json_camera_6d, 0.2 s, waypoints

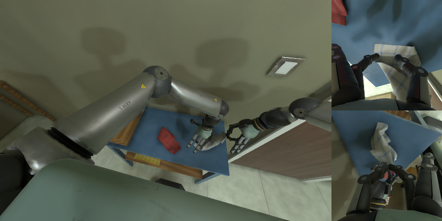R 352 137 616, -41 48 78, 8 86 -50, 0, tips 0 -4 145, 23 87 141, 0 10 147, -23 89 140. L 220 177 703, 0 63 78, 69 -56 45, 34, tips 0 28 144, 23 -100 131, 0 -24 146, -23 -99 132. Base. Camera 727, 0 -62 -79
{"right": {"position": [0.352, 0.137, 0.616], "rotation": [0.909, 0.143, 0.391, 0.077, 0.865, -0.496], "gripper": 0.000, "thumb": [0.000, -0.004, 0.145], "index": [0.023, 0.087, 0.141], "middle": [0.000, 0.010, 0.147], "ring": [-0.023, 0.089, 0.140]}, "left": {"position": [0.220, 0.177, 0.703], "rotation": [-0.721, -0.542, 0.433, 0.693, -0.561, 0.453], "gripper": 0.034, "thumb": [0.000, 0.028, 0.144], "index": [0.023, -0.100, 0.131], "middle": [0.000, -0.024, 0.146], "ring": [-0.023, -0.099, 0.132]}, "base": [0.000, 0.000, 0.000]}

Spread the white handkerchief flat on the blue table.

{"right": {"position": [0.352, 0.138, 0.616], "rotation": [0.909, 0.143, 0.392, 0.077, 0.865, -0.496], "gripper": 0.000, "thumb": [0.000, 0.021, 0.130], "index": [0.023, 0.088, 0.141], "middle": [0.000, -0.030, 0.122], "ring": [-0.023, 0.090, 0.140]}, "left": {"position": [0.227, 0.199, 0.722], "rotation": [-0.721, -0.542, 0.432, 0.693, -0.564, 0.449], "gripper": 0.035, "thumb": [0.000, 0.028, 0.145], "index": [0.023, -0.103, 0.128], "middle": [0.000, -0.026, 0.147], "ring": [-0.023, -0.103, 0.129]}, "base": [0.000, 0.000, 0.000]}
